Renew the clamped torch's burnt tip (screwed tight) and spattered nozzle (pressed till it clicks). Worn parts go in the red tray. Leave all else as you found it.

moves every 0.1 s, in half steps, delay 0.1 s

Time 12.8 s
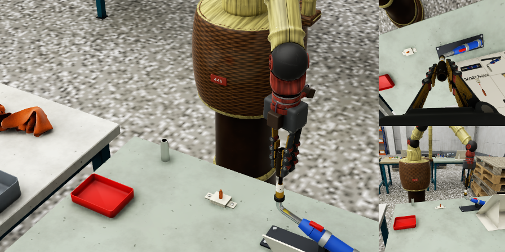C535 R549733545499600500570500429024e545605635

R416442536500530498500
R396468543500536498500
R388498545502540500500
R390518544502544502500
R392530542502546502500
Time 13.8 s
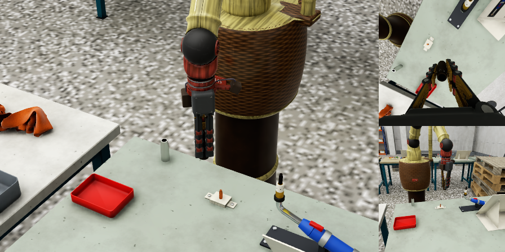C535 R496739565500600500498500400024e519600643

R394540542500552502500
R394540542500552502500
R397540541500552502500
R397542541500552502500
R397544541500550502500
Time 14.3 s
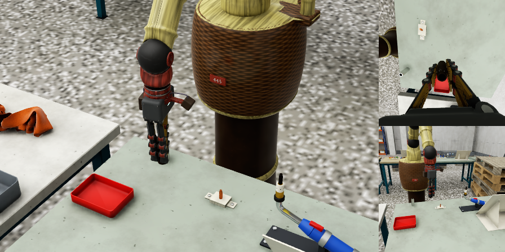C535 R469750575500600500454501411024e504606643

R399548541500548502500
R401552539500544500500
R405558540500542500500
R412564535498538502500
R426572531497534504500
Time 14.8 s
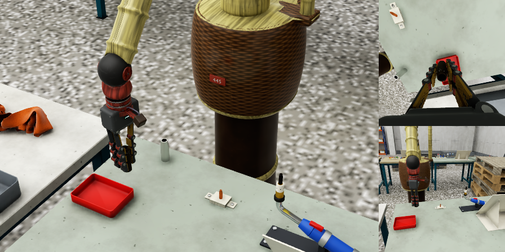C535 R448763583501600500427501432024e488618644

R448570522500526502500
R474558512500518502500
R489536504
hold
hold
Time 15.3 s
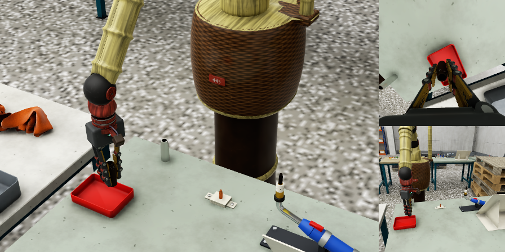C535 R440777586500600500418500443024e481628643

R504494503500500500500
hold
R500500500
R497510495
R495524493
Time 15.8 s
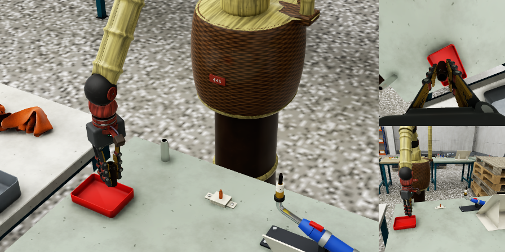C535 R440777585500600500418500443024e481629642

R497540495
R498548500
R501546504
R501536504
R500524502
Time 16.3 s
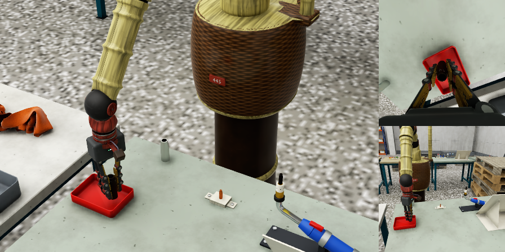C535 R440789584500600500418500443024e480638640

R502520502
hold
hold
hold
R499496504
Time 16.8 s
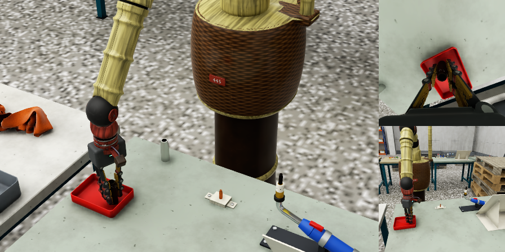C535 R440792584500600500418500443024e479640639

hold
R499498504500500500515
hold
hold
hold
hold
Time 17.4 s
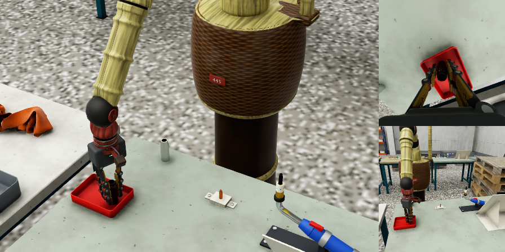C535 R440792584500600500418500443032e479641639

hold
R500486502
R500466502
R500436502500502500500
R502410502
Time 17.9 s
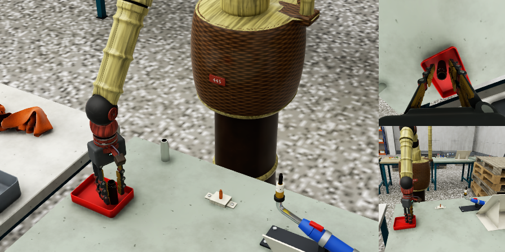C535 R440788584500600500418500443039e480636640

R510394500500504500500
R527392494500506500500
R549402485500506500500
R570414476500506498500
R585428471500508498500
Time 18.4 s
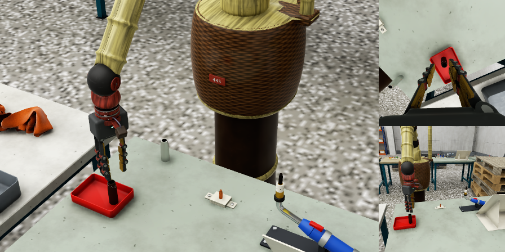C535 R448762581499600499416499447040e489617644

R594438470502508498500
R598444470502508498500
R600448469500508498500
R600450469500510498500
R600452469500510498500
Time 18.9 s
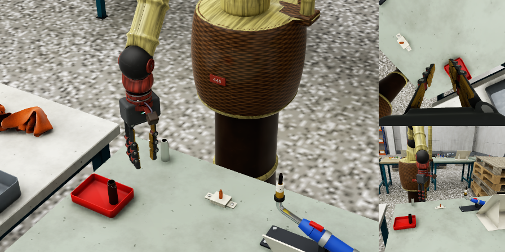C535 R470750574500600500412500452040e504606643

R600454469500508498500
R602456467500508498500
R602456467500508498500
R602456467498510500500
R600456469498510500500
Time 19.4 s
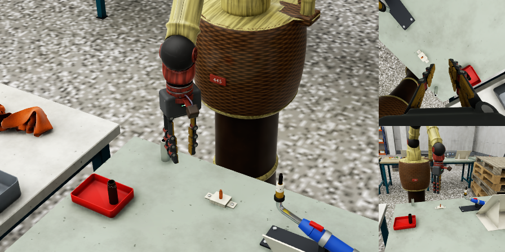C535 R495740565500600500409500459040e519600643

R602458469500508498500
R602458467500508498500
R602460467500508498500
R604466469500508498500
R604470467498508498500
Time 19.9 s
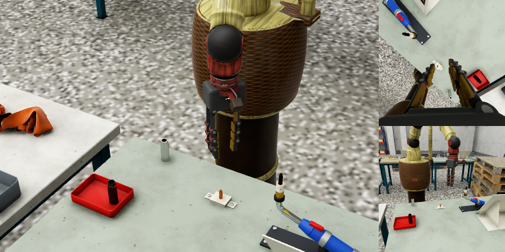C535 R521730556499600500406499466040e532598641

R606486468500508498500
R606502468500506498500
R593528472500506498500
R568554478
R538568490498504500500
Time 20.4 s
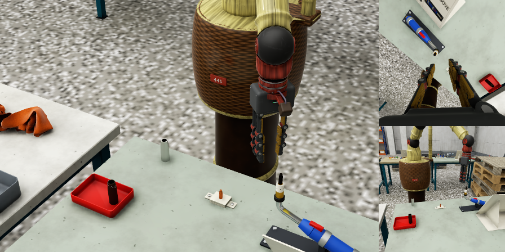C535 R548733547500600501404500472040e544605635

R514564500
R501548504
R497538506
R499528506
R500514502
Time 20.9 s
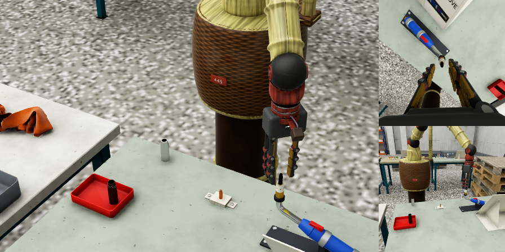C535 R550746547500600500404500473040e545612631

R500500502
hold
Re499506482
hold
hold
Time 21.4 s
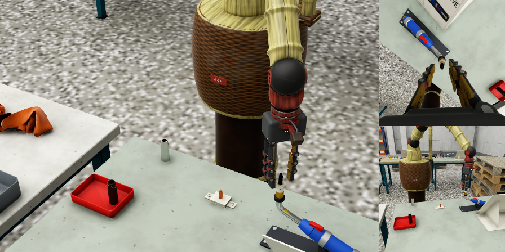C535 R550747547500600500404500473040e545612630

hold
hold
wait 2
R499494504
hold
hold
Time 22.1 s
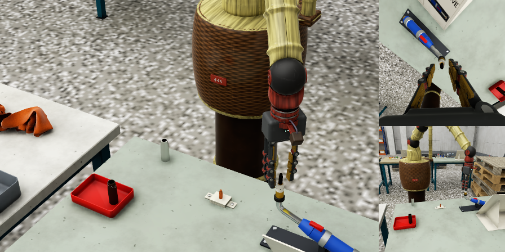C535 R550747547500600500404500473040e545612630

hold
R499496504
hold
hold
hold
hold
R499496504500500500460
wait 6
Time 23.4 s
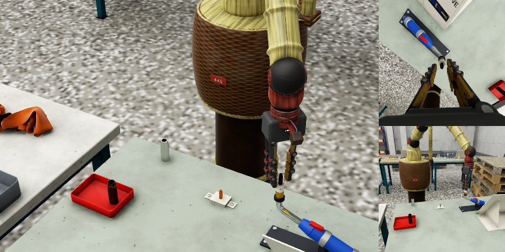C535 R550747547500600500404500473021e545612630

hold
hold
hold
hold
hold
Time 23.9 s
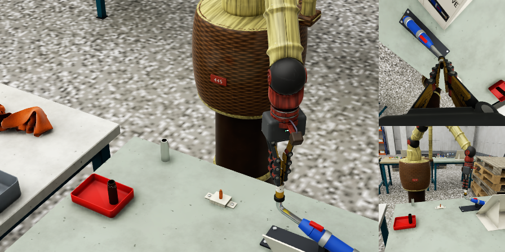C535 R550747547500600500404500473008e545612630

hold
hold
R499496504500494500500
R498496502500456500500
R496496501500408500500
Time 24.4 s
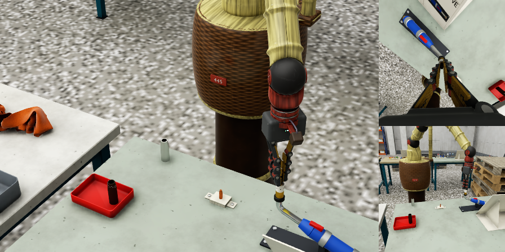C535 R550747547500600500405500470008e545612630

R494496501500378500500
R494496499500370500500
R494496499500370500500
R496496497500370500500
R498496498500372500500
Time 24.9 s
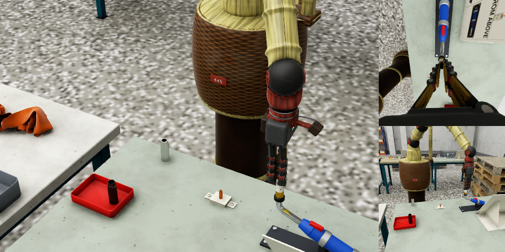C535 R549747546500600500478500402008e545613630

R498496498500372500500
R500496498500370500500
R502494498500370500500
R504496499500370500500
R504496501500370500500
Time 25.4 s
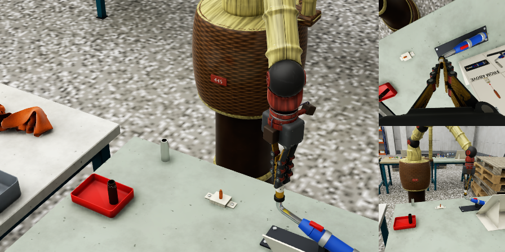C535 R549747544500600500578500437008e545614629

R506496501500370500500
R506496503500372500500
R505496505500372500500
R505496505498370500500
R505496507500370500500
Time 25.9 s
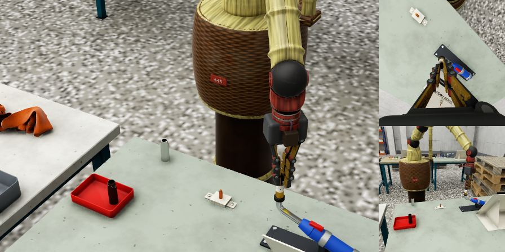C535 R551747544500600500591500542008e546614629

R505496509500370500500
R502496510500370500500
R502496510498370500500
R500496510500372500500
R498496512500372500500
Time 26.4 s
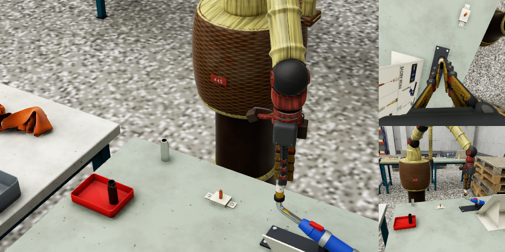C535 R552747545500600500502500600008e546613630

R496496512500370500500
R497496510498370500500
R495496509500370502500
R495496509500376500500
R495496507500416500500
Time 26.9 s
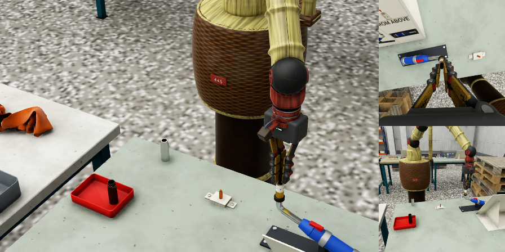C535 R551747547500600500411500546008e546612631

R497496506500462500500
Re502504486
hold
hold
hold
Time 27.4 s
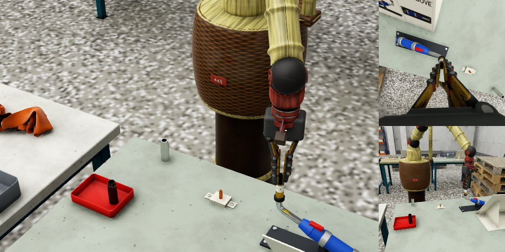C535 R550747547500600500402500520008e546612631

R499496506500502500511
hold
hold
hold
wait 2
R500496500500522500500
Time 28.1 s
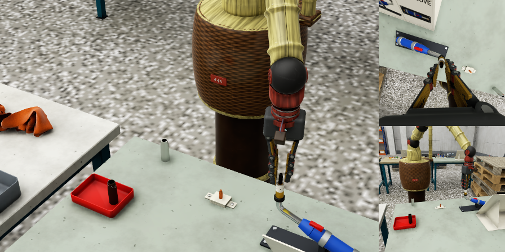C535 R550747547500600501402500521019e546612631

R504496499500568500500
R506494499498610500500
R506494501498628500500
R504494501500630500500
R502496498500630500500
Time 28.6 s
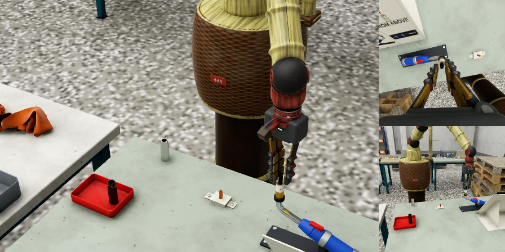C535 R551746546500600500442500581019e546612630

R501498496500630500500
R499498496500628500500
R497496495500628498500
R496494497500630500500
R494496499500630500500
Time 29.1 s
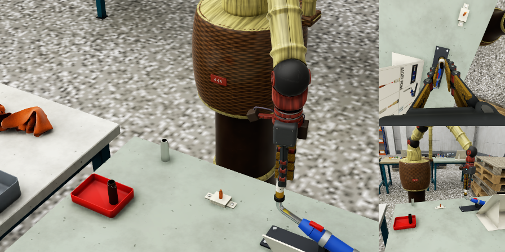C535 R551747544500600500557500582019e546613630

R494496499500630500500
R494496501498630500500
R494496501500630500500
R493496505500628500500
R491496505500628500500
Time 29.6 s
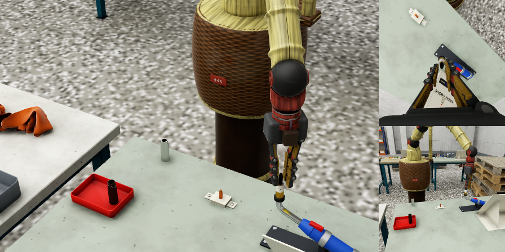C535 R550747544500600500599500485019e545614629

R491496507498630500500
R493496507498630500500
R495496509500630498500
R497494510500630498500
R498496510500630500500
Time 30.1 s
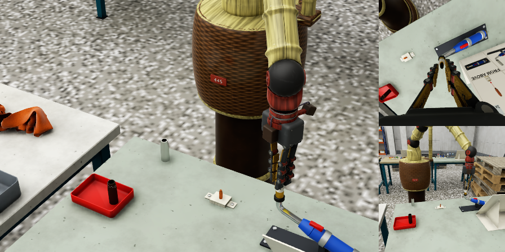C535 R548747545500600500529500404019e544613630

R500496510500628500500
R502496512500628500500
R502494510500630500500
R504496511500630500500
R505496509500630500500
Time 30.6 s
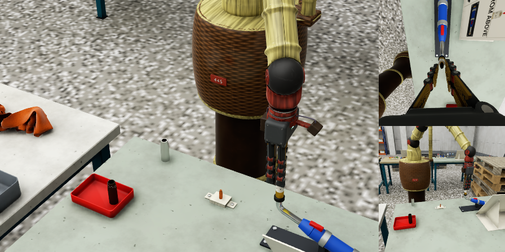C535 R549746546500600500435500424019e545612631

R503496507500606500500
R501496504500560500500
Re502504486
hold
R500496502498500500500
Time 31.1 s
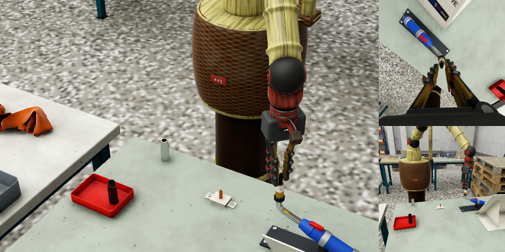C535 R550747547500600501403500474019e545612630

hold
hold
R499494504500500500481
hold
hold
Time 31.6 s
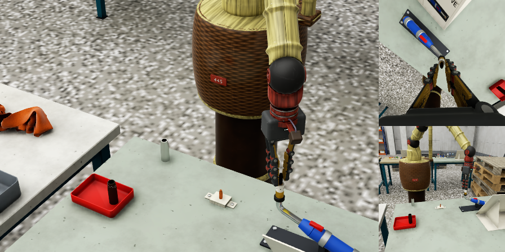C535 R550746547500600500403500474019e545611631

hold
hold
hold
hold
hold
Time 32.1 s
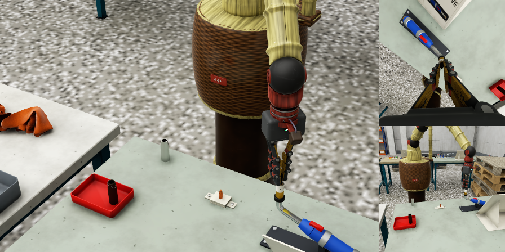C535 R550747547500600500403500474008e545611631

hold
hold
R499496504500494500500
R498496502500454500500
R494496501500408500500
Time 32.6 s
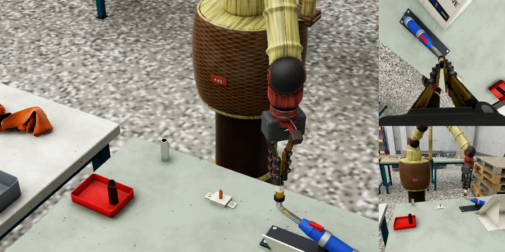C535 R549747547500600500410500456008e545612631

R494496499500378500500
R494496497500372500500
R496496497498370500500
R498496498498370500500
R501496496500370500500
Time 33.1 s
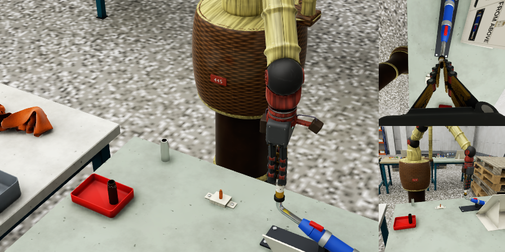C535 R548747545500600500499500400008e545612630

R501496496500372500500
R502496498498372500500
R504496499498370500500
R504496501500370500500
R506496501500370500500
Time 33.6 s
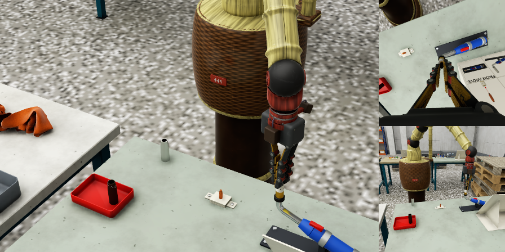C535 R549746544500600500584500446008e545614629

R506496503500370500500
R507496505500370500500
R507496507500370500500
R505496507500370500500
R505496509500370500500
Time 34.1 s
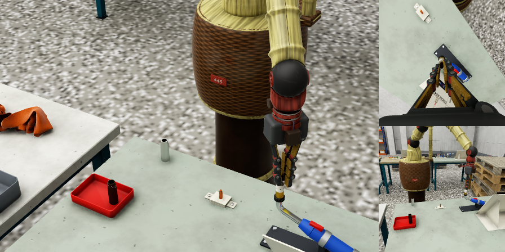C535 R551746544500600500579500561008e546614630

R502496510500372500500
R502496510500372500500
R500496512500370500500
R498496512500370500500
R496496512500370500500
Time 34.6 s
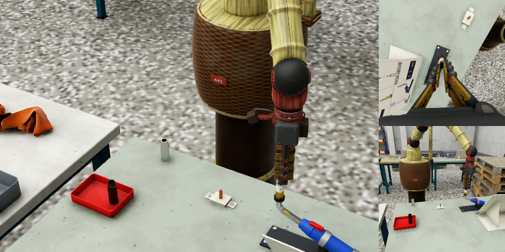C535 R552746546500600500480500598008e546613630

R496496512500370500500
R495496509500370500500
R493496509500372500500
R493496507498376500500
R495496505498416500500
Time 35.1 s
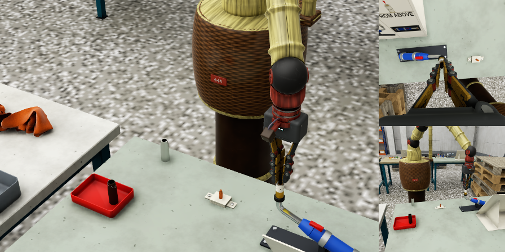C535 R551746547500600500407500537008e546612631

R497496504500462502500
hold
hold
R499496504498500500511
Re500506484
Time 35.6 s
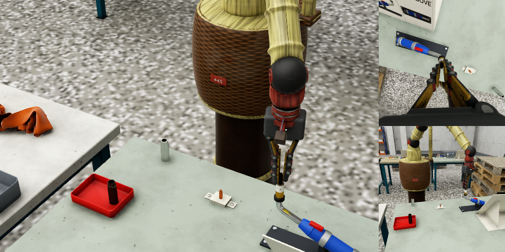C535 R551746547500600500402500520008e546612631

R499496504500500500500
hold
hold
hold
R500494502498506500500
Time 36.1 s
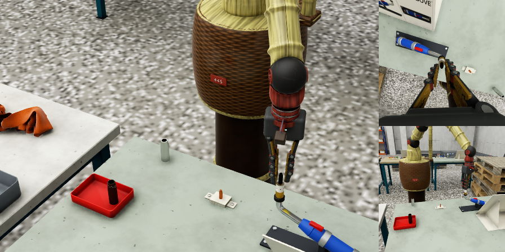C535 R551746547500600500402500521019e546611631

R502496502500546500500
R504496501500592500500
R504496499500622500500
R504496499500628500500
R502496498500630500500
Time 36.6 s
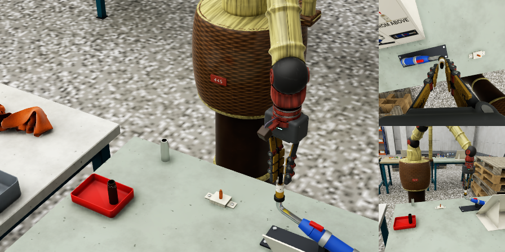C535 R551746546500600500451500587019e546612630

R502496498500630500500
R501494496498630500500
R499496496498628500500
R496496497500628500500
R496496497500630498500
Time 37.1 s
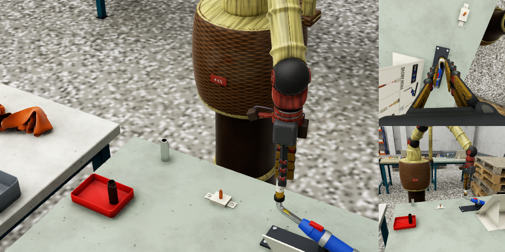C535 R551746545500600500547500588019e546613630

R494496499500630498500
R494496499500630500500
R491496503500630500500
R493496503500630500500
R491496505500630500500
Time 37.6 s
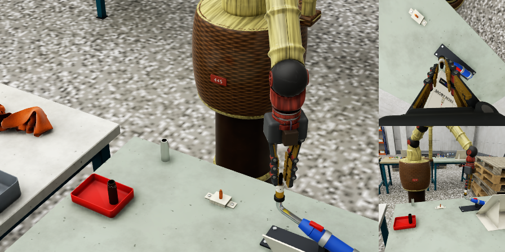C535 R550746544500600500600500496019e545614630

R493496505500628500500
R493496507500628500500
R495496509500630500500
R495496509498630500500
R497496510498630500500
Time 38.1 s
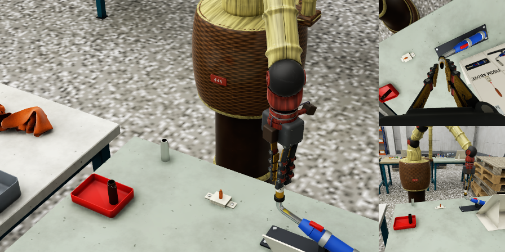C535 R549746545500600500540500408019e545613630

R498494510500630500500
R500494512500630498500
R502496510500628500500
R502498510500628500500
R505498509500630500500
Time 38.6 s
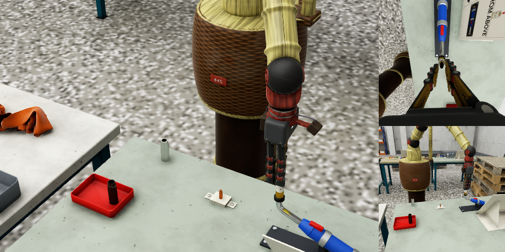C535 R549746546500600500436500424019e545612631

R505496507500624500500
R505494505500584500500
R501494504500538500500
R499496504
Re502504486
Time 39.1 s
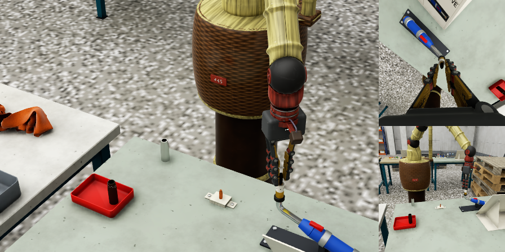C535 R550746547500600501403500474019e545612631

hold
hold
hold
R499494504498500500481
hold
